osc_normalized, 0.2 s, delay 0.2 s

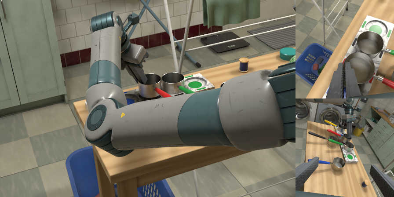R 548 -143 251, 45 74 -51, 89 -35 28, 128. L 790 244 63, 30 -43 -85, -82 -57 0, 5. Camera -361 642 737, 80 -29 -52, -37 -93 -6

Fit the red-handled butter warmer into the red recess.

[0.000, 0.000, 0.000, 0.000, 0.000, 0.000, -1.00, 0.001, 0.000, -0.038, 0.000, 0.000, 0.000, 1.00]
